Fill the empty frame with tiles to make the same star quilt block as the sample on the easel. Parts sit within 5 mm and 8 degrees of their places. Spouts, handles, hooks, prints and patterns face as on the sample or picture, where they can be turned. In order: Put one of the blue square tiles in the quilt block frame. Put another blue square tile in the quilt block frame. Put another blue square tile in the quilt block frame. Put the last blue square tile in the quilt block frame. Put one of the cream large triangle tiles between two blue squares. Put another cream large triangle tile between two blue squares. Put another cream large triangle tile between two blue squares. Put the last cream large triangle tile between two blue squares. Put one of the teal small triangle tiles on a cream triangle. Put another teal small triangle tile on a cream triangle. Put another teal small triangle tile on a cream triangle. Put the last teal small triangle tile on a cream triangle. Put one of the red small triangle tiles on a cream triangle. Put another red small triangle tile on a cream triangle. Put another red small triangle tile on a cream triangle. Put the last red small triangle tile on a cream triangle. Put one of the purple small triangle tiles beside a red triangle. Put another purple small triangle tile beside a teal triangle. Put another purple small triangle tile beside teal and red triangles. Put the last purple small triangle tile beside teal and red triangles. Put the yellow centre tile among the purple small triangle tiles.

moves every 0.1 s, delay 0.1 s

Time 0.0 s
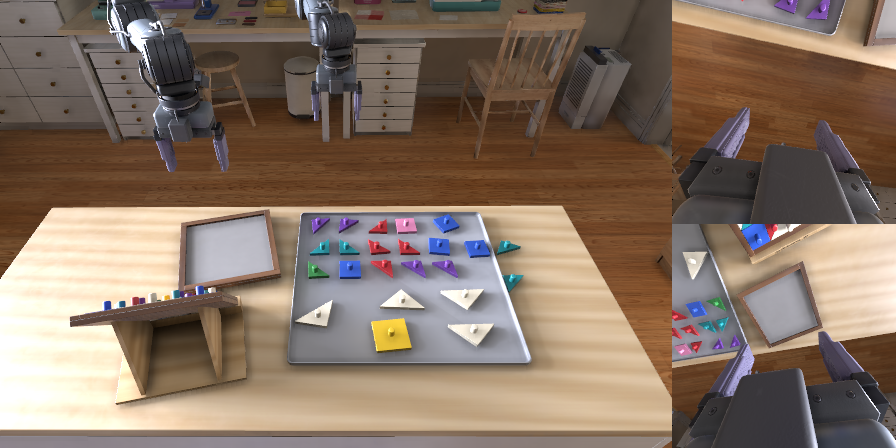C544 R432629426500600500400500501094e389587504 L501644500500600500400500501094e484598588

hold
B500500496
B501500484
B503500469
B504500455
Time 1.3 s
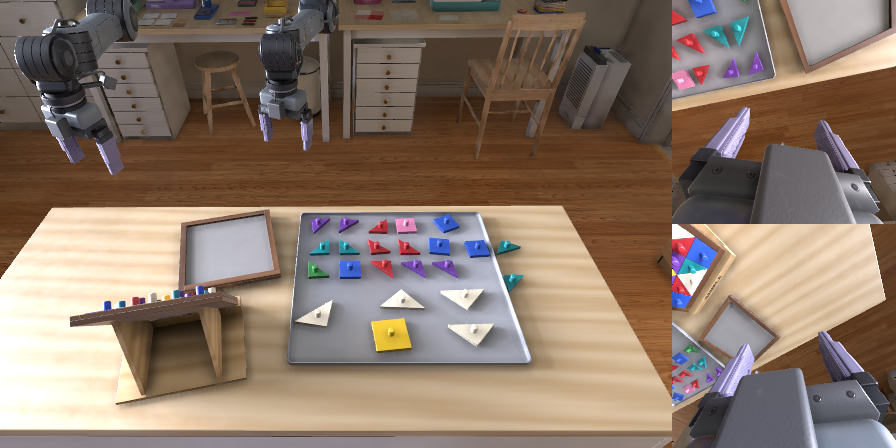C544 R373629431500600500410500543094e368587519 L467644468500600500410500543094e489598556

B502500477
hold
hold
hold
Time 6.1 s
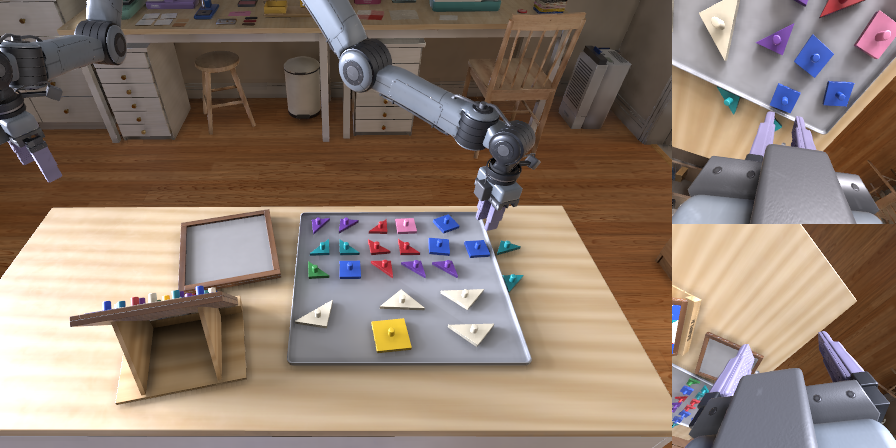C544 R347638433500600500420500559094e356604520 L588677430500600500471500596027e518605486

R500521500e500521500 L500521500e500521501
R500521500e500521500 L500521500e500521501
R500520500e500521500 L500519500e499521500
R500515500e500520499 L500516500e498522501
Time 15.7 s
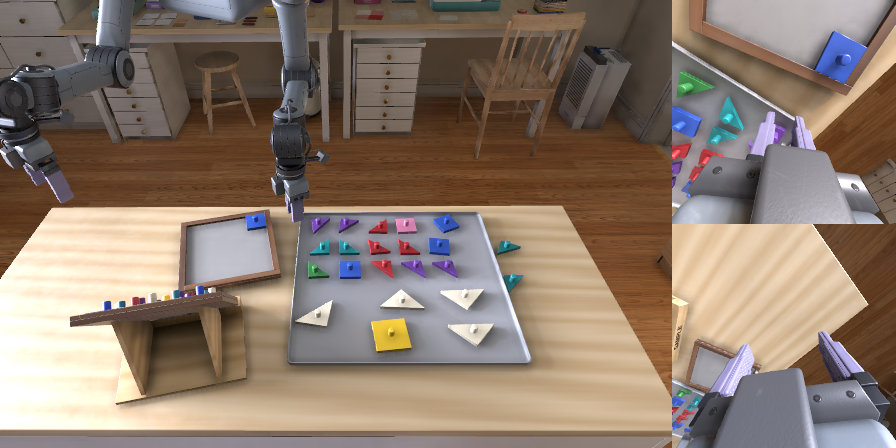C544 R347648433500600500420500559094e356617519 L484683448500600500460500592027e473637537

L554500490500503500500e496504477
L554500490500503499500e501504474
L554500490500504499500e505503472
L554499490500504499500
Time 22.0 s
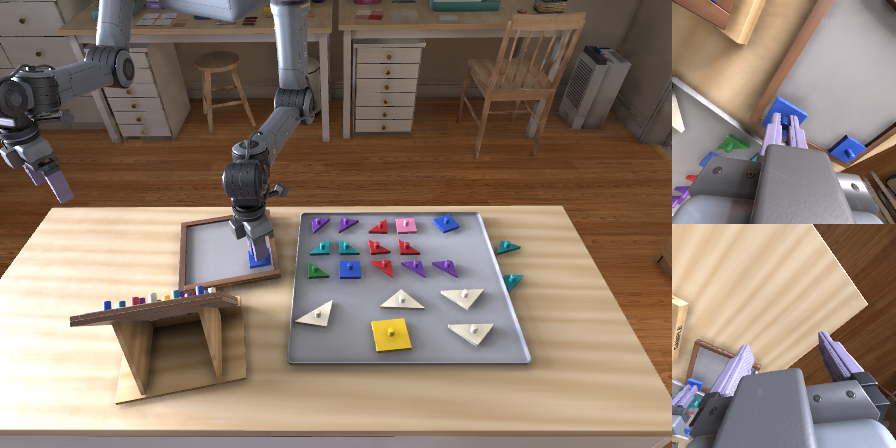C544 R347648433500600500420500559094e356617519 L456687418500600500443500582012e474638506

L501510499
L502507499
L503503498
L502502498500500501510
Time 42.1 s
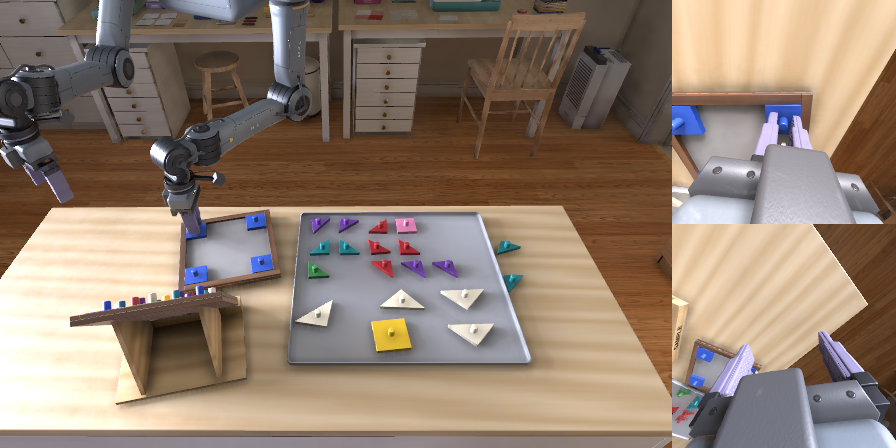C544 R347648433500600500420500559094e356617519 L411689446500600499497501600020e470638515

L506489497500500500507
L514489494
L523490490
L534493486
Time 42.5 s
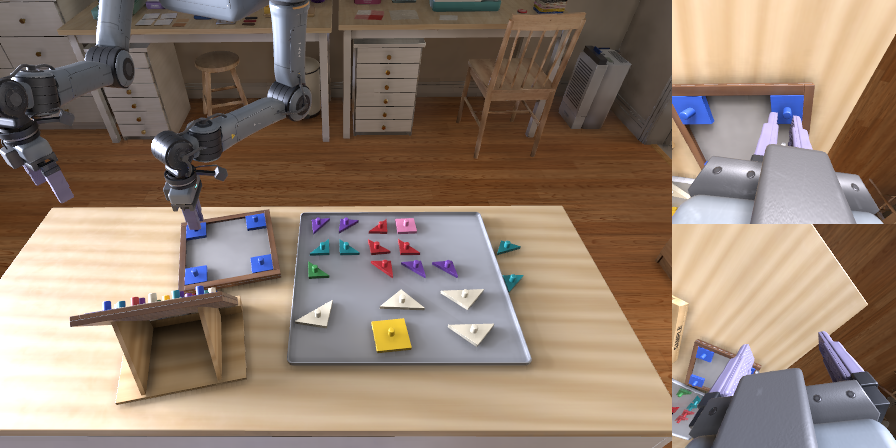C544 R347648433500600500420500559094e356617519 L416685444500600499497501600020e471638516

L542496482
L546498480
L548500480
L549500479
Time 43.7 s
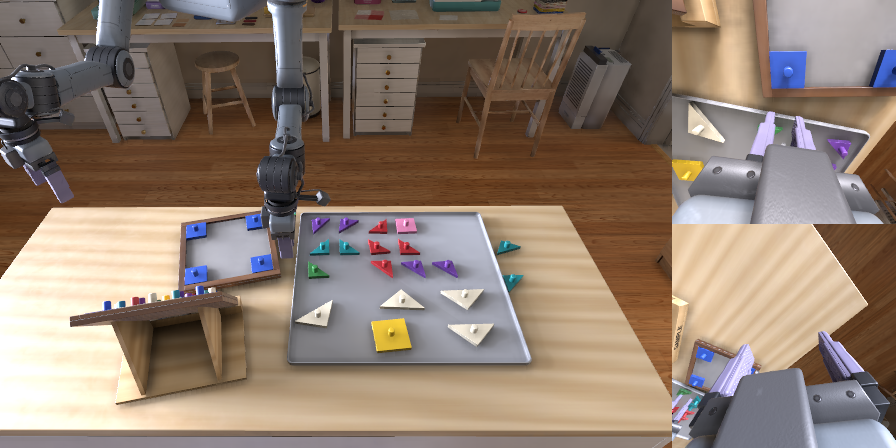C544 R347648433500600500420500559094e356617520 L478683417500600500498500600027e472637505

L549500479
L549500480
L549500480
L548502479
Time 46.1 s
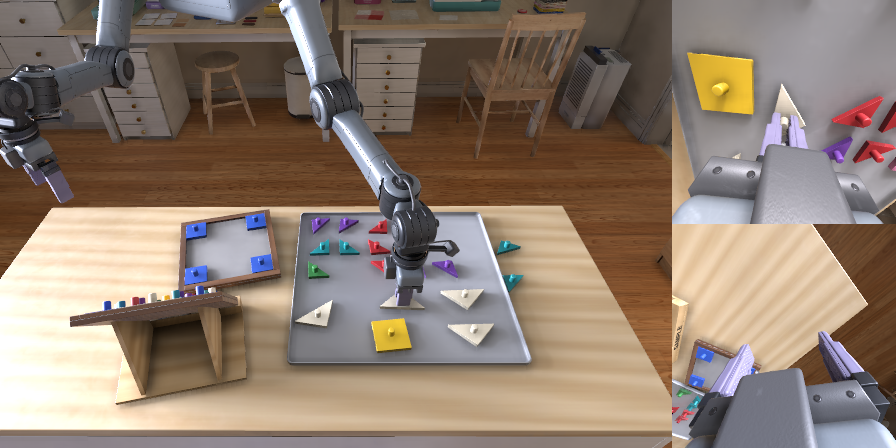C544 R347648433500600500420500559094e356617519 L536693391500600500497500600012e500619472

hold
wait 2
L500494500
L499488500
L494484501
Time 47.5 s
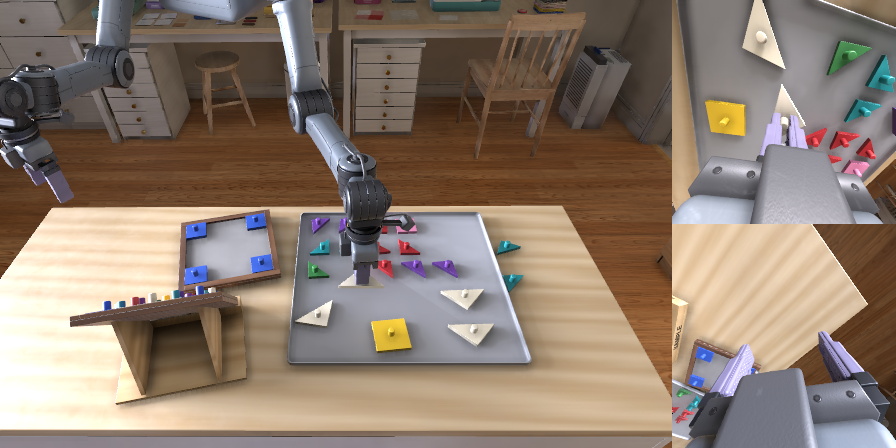C544 R347648433500600500420500559094e356617519 L508680397500600500492500600012e483631485

L451501510500495500500
L451501510500495501500
L451500510500495501500
L452500510500494500500
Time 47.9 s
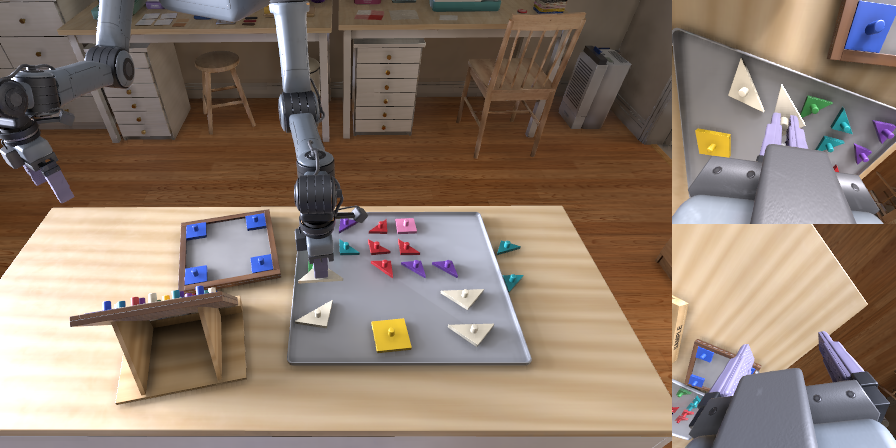C544 R347648433500600500420500559094e356617519 L484680402500600500483500599012e476634492

L452501510500494500500
L451502510500495500500
L450502510500496501500
L451502509500497501500
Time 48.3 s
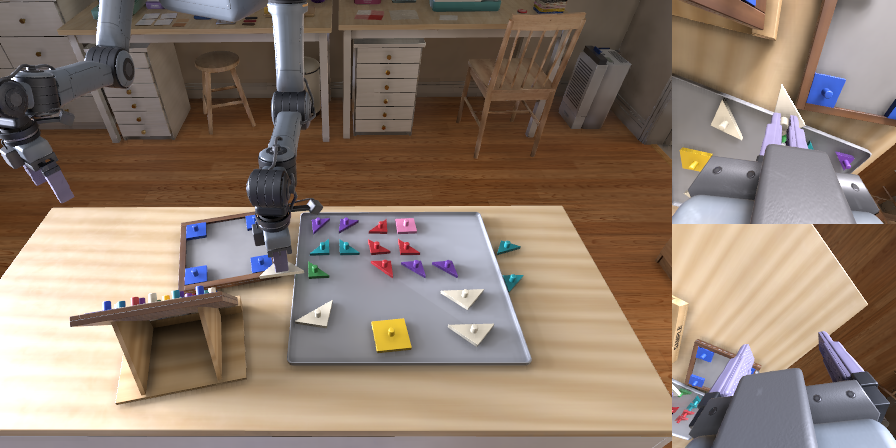C544 R347648433500600500420500559094e356617519 L465681406501600500476501597012e471635497

L453503509500497500500
L459503508500497500500
L465503507
L474502505501499501500
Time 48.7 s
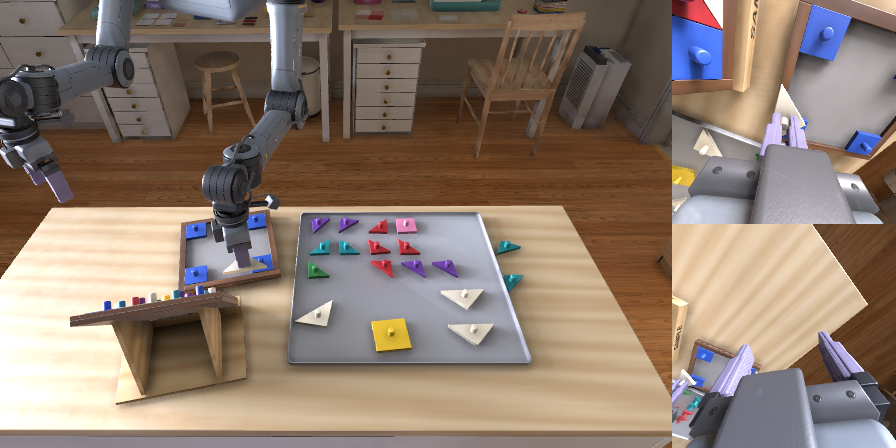C544 R347648433500600500420500559094e356617519 L445682410500600499471501596012e468636498

L483502504
L492501502500499500500
hold
hold
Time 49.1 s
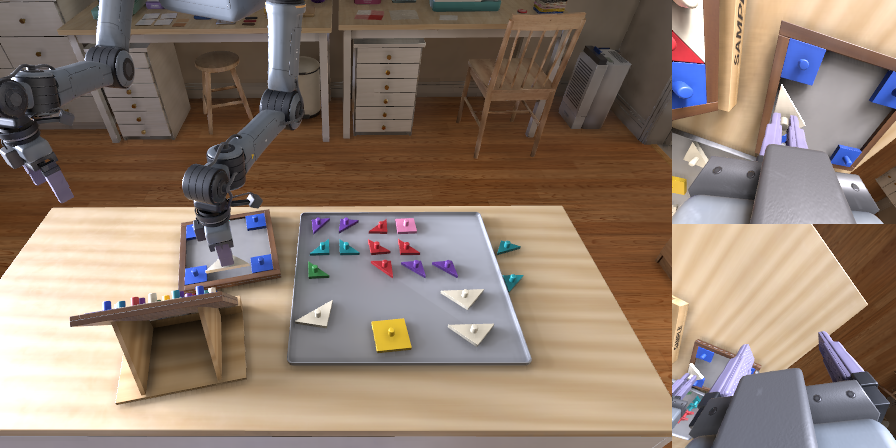C544 R347648433500600500420500559094e356617519 L438683412500600500470500595012e467635497

hold
hold
L499506500
L499512500
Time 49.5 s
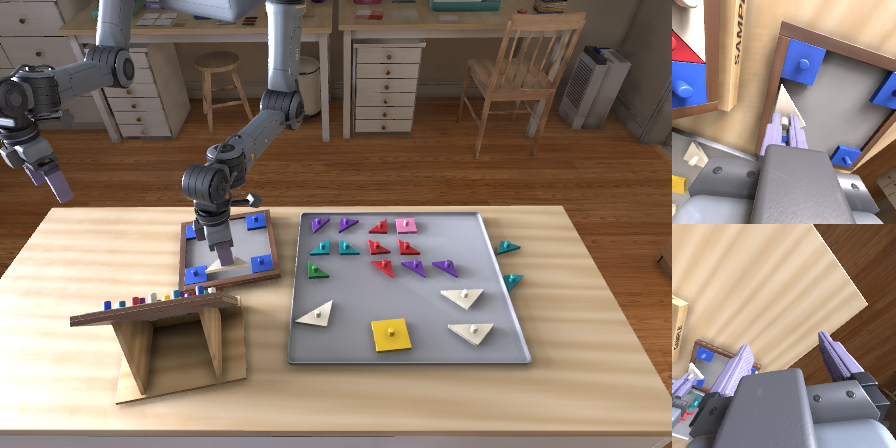C544 R347648433500600500420500559094e356617519 L438684412500600500470500595012e467635497

L500514500
L501513500
L500509499
L500506498
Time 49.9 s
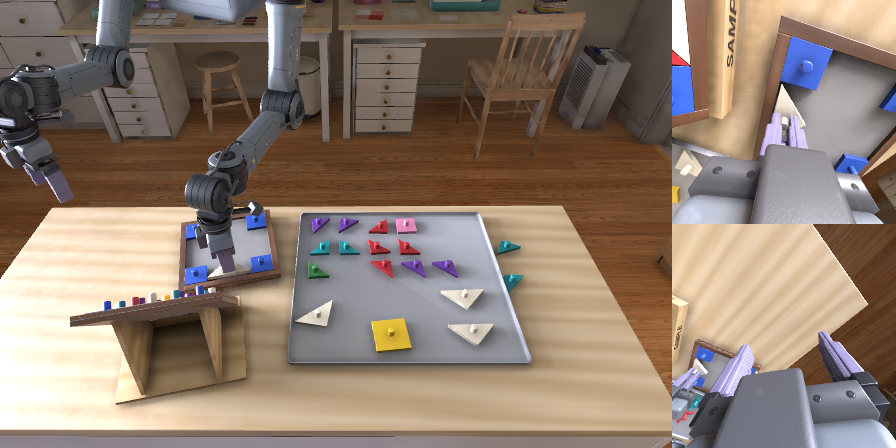C544 R347648433500600500420500559094e356617519 L438689412500600500470500595012e467635497

L500504497
L501502498500500500510
L500501499500500500508
hold
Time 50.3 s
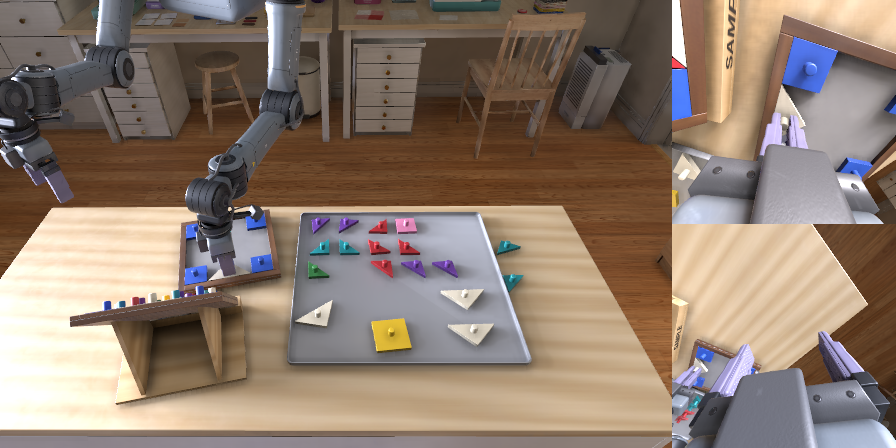C544 R347648433500600500420500559094e356617519 L438690411500600500470500595018e467635497

hold
hold
hold
hold
hold
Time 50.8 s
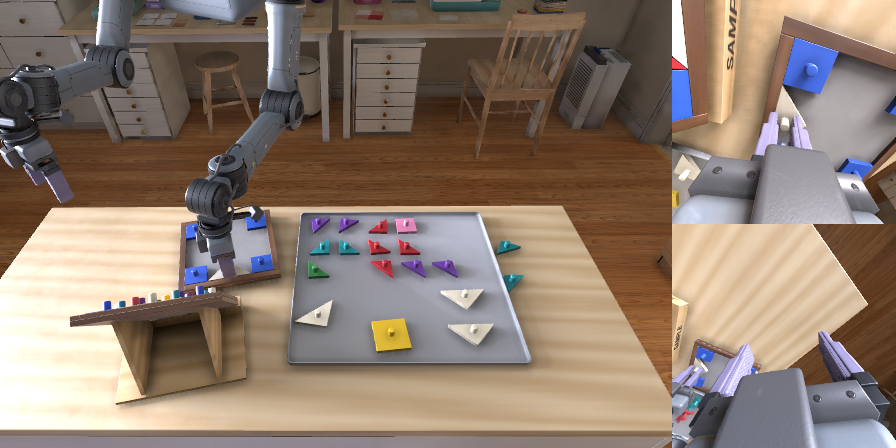C544 R347648433500600500420500559094e356617519 L438690411500600500470500595020e467635497

L500496501
L501493501
L503490500
L506489499500498500507
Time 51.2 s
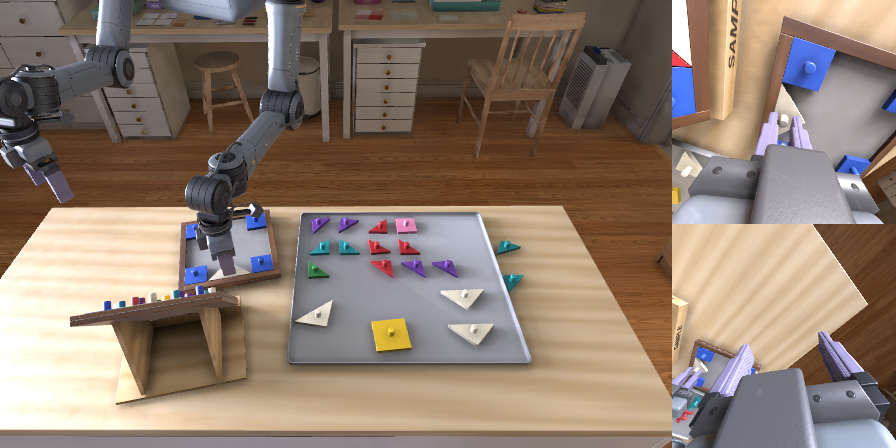C544 R347648433500600500420500559094e356617519 L439688411500600500470500595020e467635497

L515489498500495501500
L525490497500492501500
L535493496499488501500
L543496494499484501500
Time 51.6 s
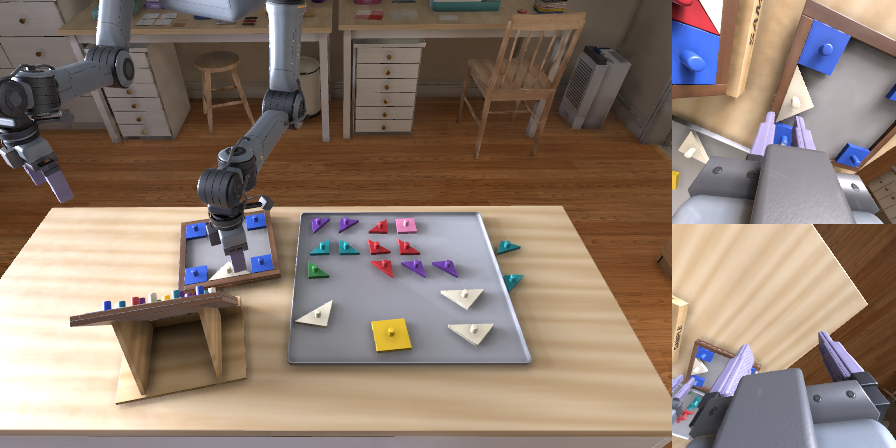C544 R347648433500600500420500559094e356617519 L449683409498600499458500591027e469636498

L549498494499483501500
L551499494499482501500
L551500494499482502500
L551500494499482501500
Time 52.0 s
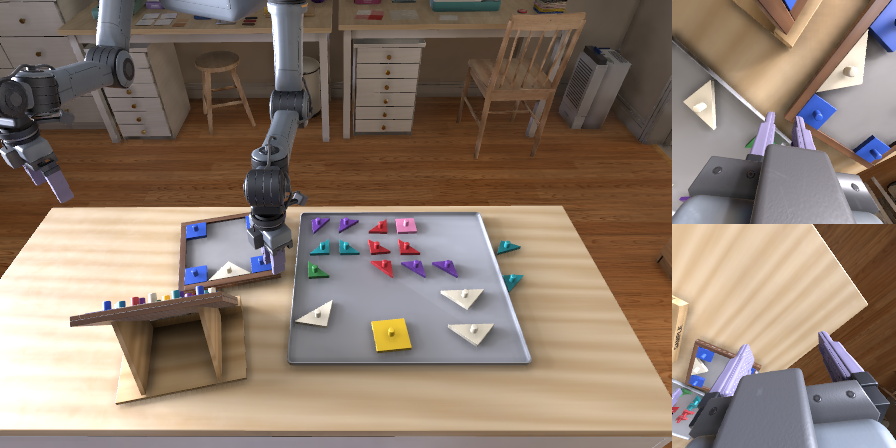C544 R347648433500600500420500559094e356617519 L472683407496600497435500576027e472636498

L551500493499482501500
L552500493498482501500
L552500494498483501500
L551500494498483500500
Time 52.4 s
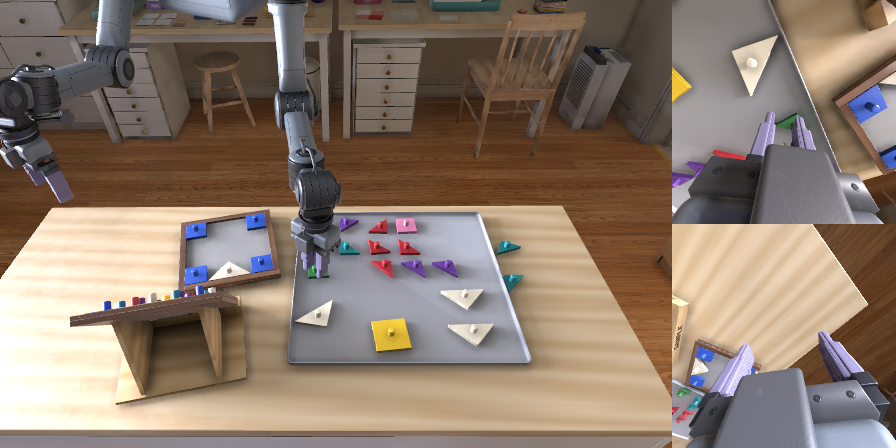C544 R347648433500600500420500559094e356617519 L495683404495600494417499555027e476635495

L551499493498482500500
L551500494498482500500
L551500494499482500500
L552500494498482500500
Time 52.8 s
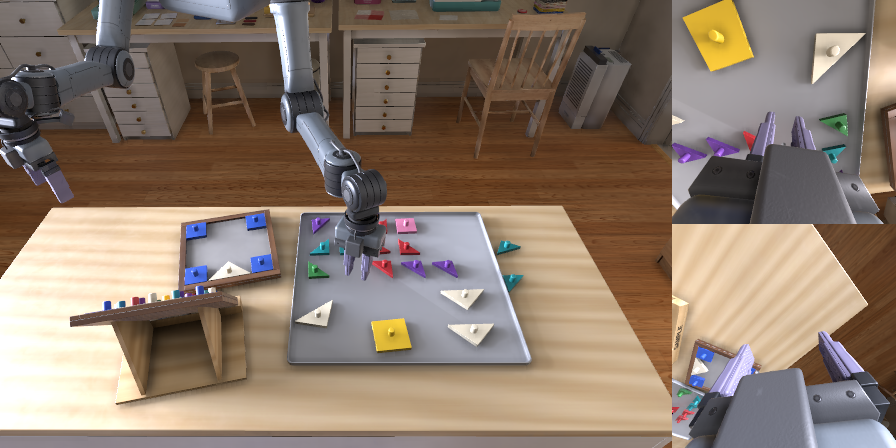C544 R347648433500600500420500559094e356617519 L518683401497599490405500530027e482632488

L552499493498482500500
L551500494498482500500
L551501494498483500500e519485479
L551503494498483500500
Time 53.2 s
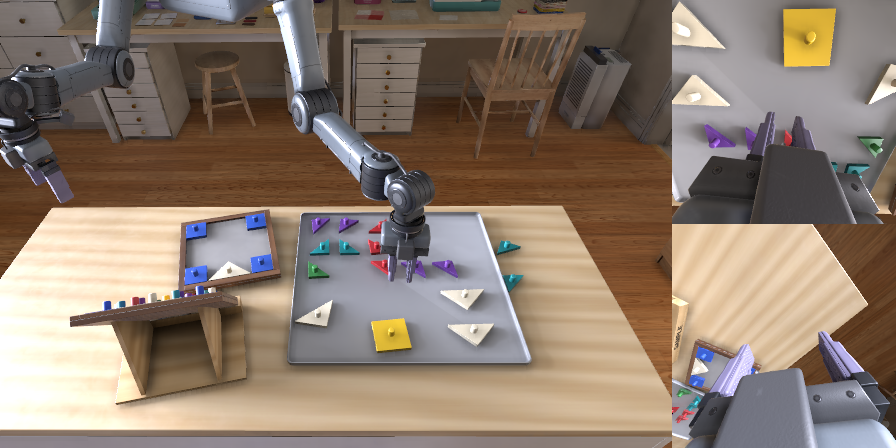C544 R347648433500600500420500559094e356617520 L544684397499599486400499500027e491627479

L551504493498482499500
L550504494498482499500
L545504495498483499500
L538504495498485499500
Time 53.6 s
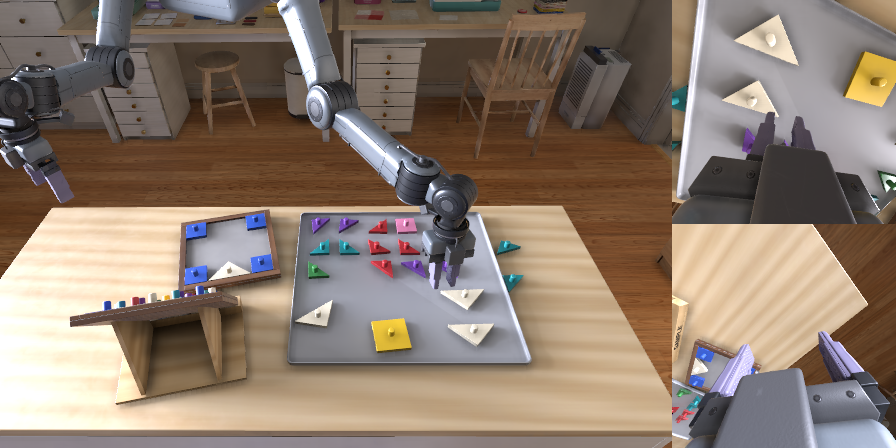C544 R347648433500600500420500559094e356617520 L563685395503599484403499476027e502617470

L528503496499488499500
L518502498499492499500
L509501499499496499500
hold
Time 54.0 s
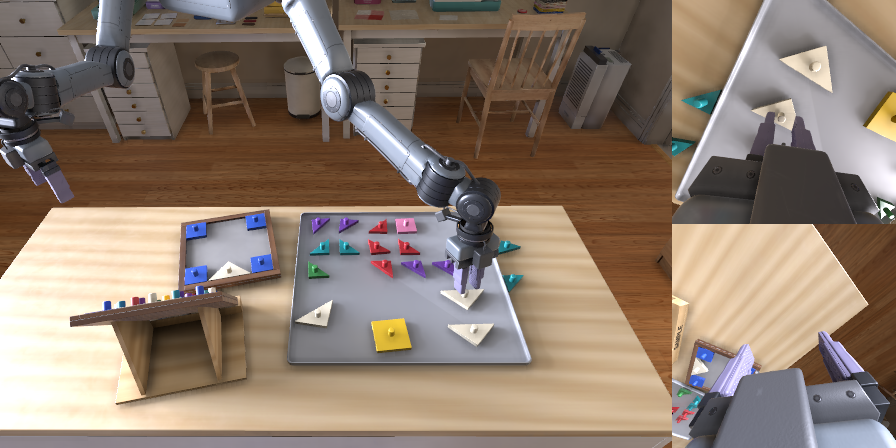C544 R347648433500600500420500559094e356617520 L572686394506598483407500463027e508611466

hold
hold
L500506500
L500511500
L500512500
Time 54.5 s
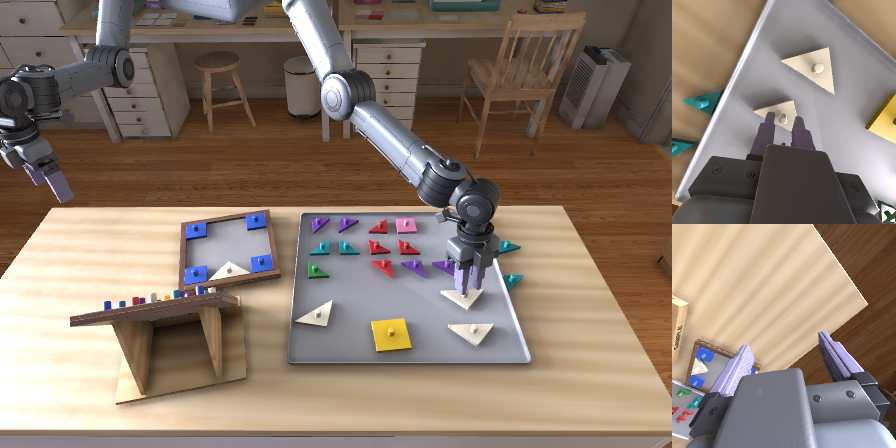C544 R347648433500600500420500559094e356617519 L571688394507598483407500463027e509610466

L500511500500500500473
L500508500
hold
L500500500
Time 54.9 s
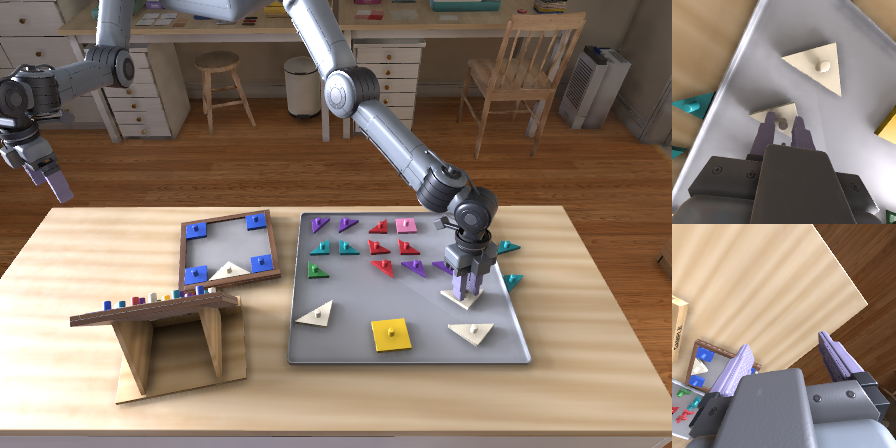C544 R347648433500600500420500559094e356617519 L571692394507598483407500464020e510608465

hold
hold
hold
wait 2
L500495500
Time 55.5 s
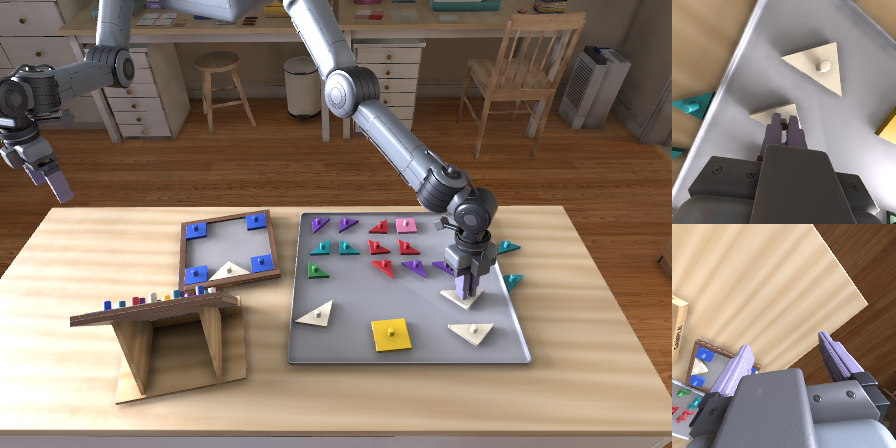C544 R347648433500600500420500559094e356617519 L571692394507598483407500463011e510608465

L499488500
L494484502501501500500
L487482505501503500500
L477481508500507500500
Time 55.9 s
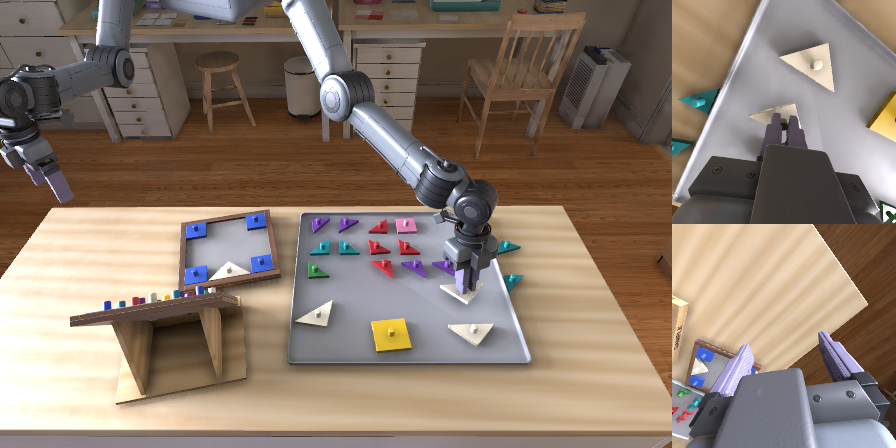C544 R347648433500600500420500559094e356617519 L569685395507598483406500465011e505614468

L468483511500510500500
L460489514500513501500
L455494516500515501500
L452498517500516500500
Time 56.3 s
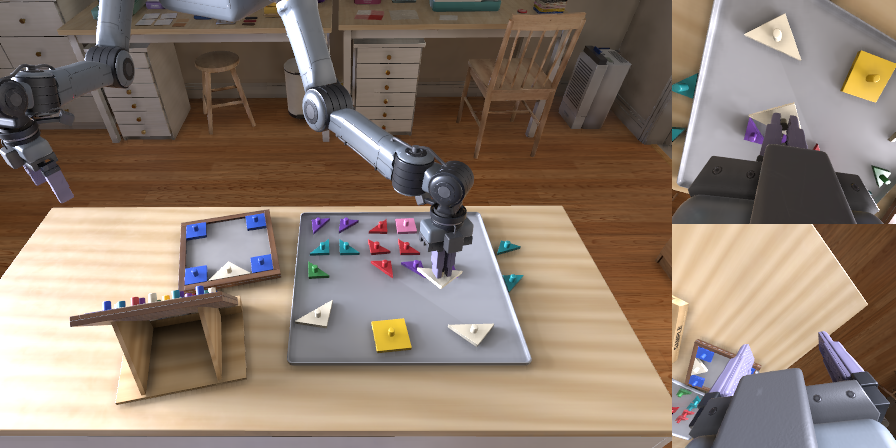C544 R347648433500600500420500559094e356617519 L552680400503598482401500484011e493626479

L451500517501517500500
L451501517501517501500
L451501516500517501500
L451501516500516500500
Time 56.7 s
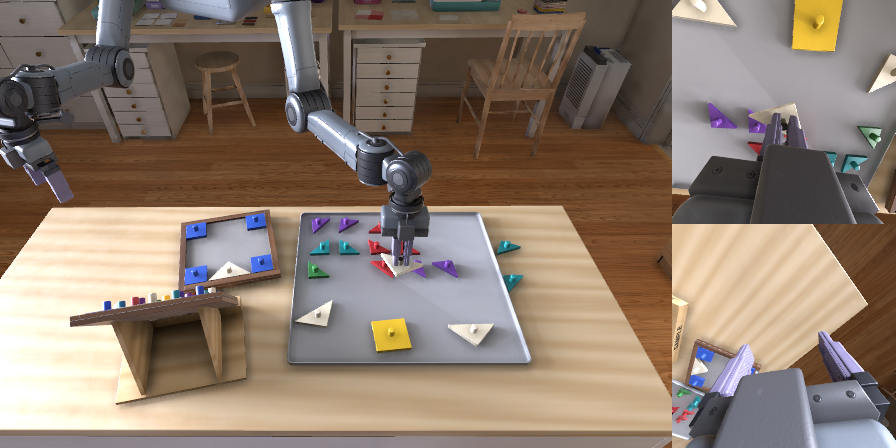C544 R347648433500600500420500559094e356617519 L530679408498598482400500509011e481634492

L452501517500516500500
L452501517500516501500
L452500516501516501500
L452500516501517500500
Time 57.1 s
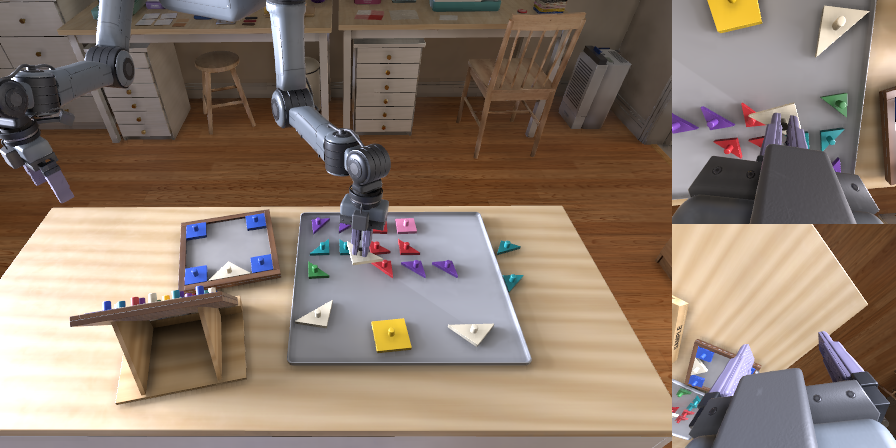C544 R347648433500600500420500559094e356617519 L506679417494598484407500537011e471637505

L452500516500517500500
L452501517500516500500e487502526
L452501517500516501500e490501526
L452501517500516501500e491500524
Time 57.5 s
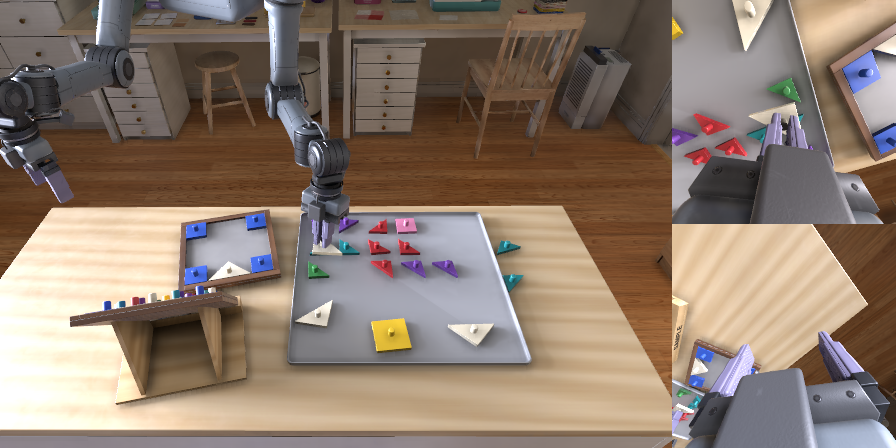C544 R347648433500600500420500559094e356617519 L485680424489598485419500559011e466638517

L452502516500516500500e492499523
L452503516500516500500e494498521
L453503516500516501500
L458503514500515501500
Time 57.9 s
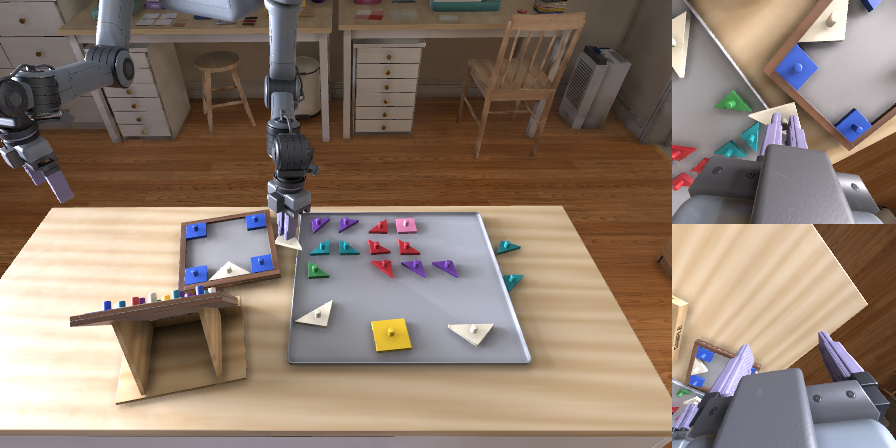C544 R347648433500600500420500559094e356617519 L466681431487598488434500575011e464637527

L465503512500513500500
L475502509500509500500
L483501506500506501500
L491501503500504501500
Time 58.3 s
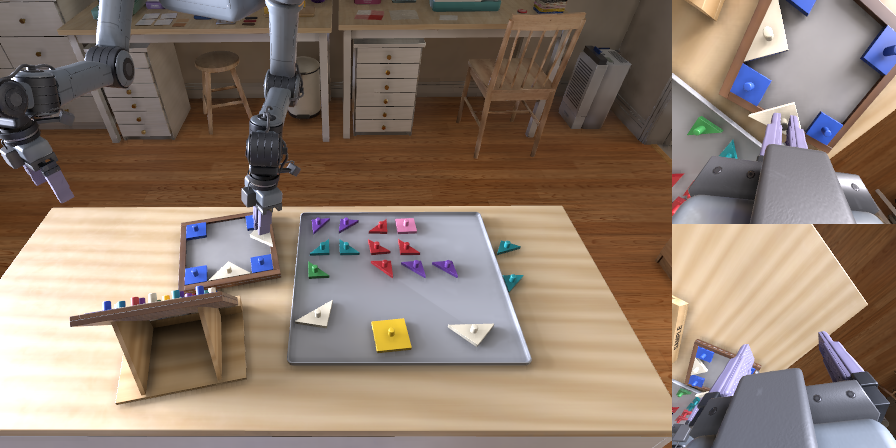C544 R347648433500600500420500559094e356617519 L454682435485598490446500584011e463637531

hold
hold
hold
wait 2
Le508502497
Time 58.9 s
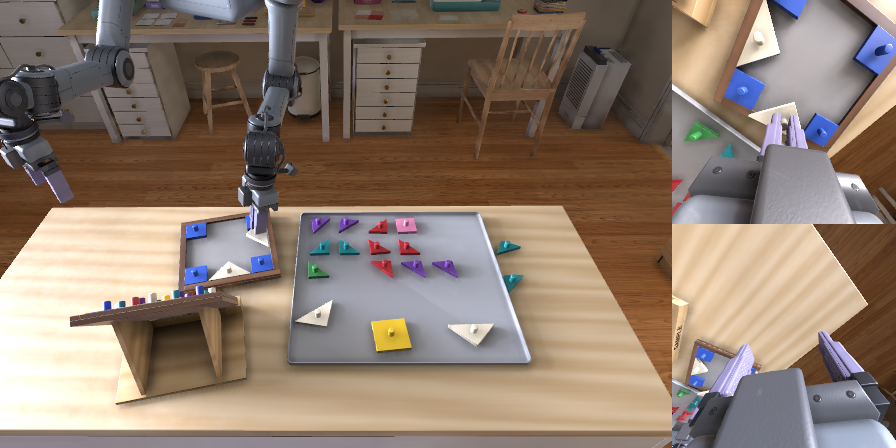C544 R347648433500600500420500559094e356617519 L453682436484598490447500585011e463637531

hold
L500504500
L500510500
L500514500
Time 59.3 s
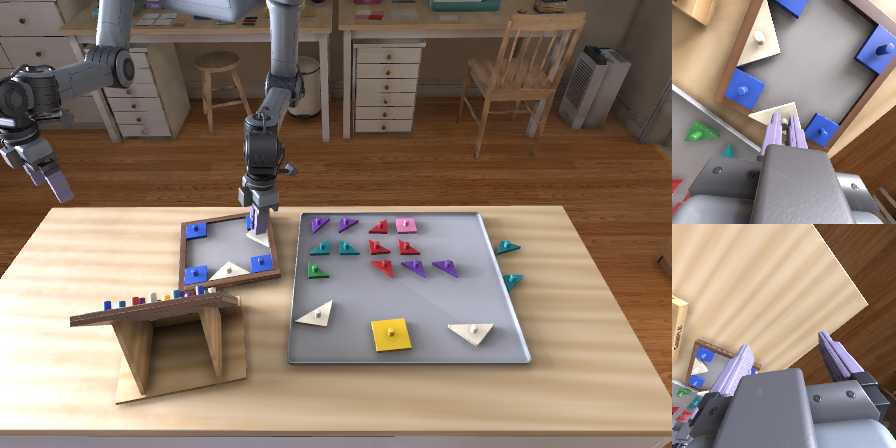C544 R347648433500600500420500559094e356617519 L453683435484598490447500585011e464637531

L500513500
L501510500500499499500
L501508500
L502505501500500500500
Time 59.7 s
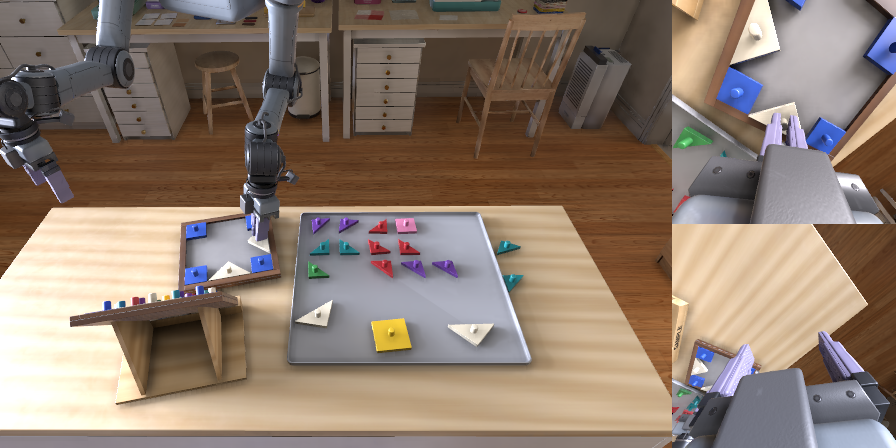C544 R347648433500600500420500559094e356617519 L453689435485598490447500585011e464637531

L501503501500500501510
L501501501500500500508
hold
L501500500
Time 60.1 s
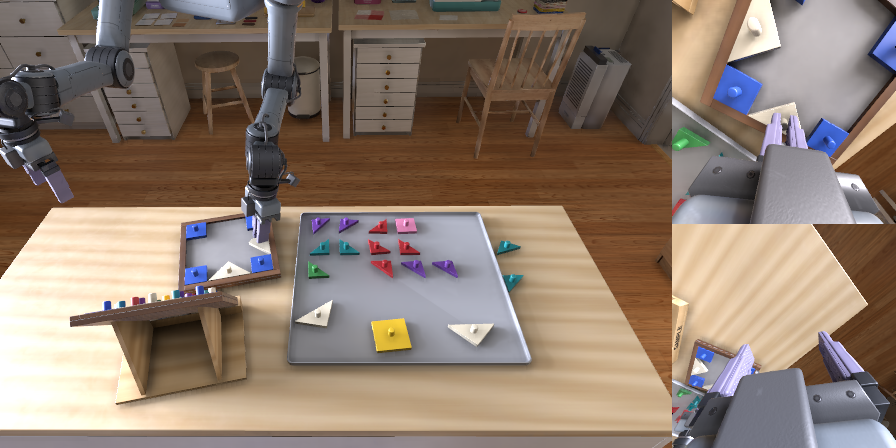C544 R347648433500600500420500559094e356617519 L454690436485598490447500585015e463637532

hold
hold
L499497500
L500493500
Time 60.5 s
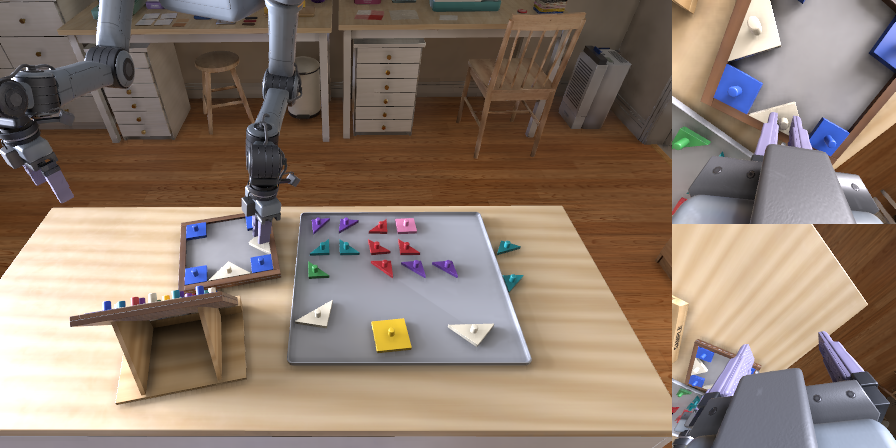C544 R347648433500600500420500559094e356617519 L454689436485598490447500585020e463637531

L502491498
L504490494501502500507
L508490487501505500500
L514491479500508499500
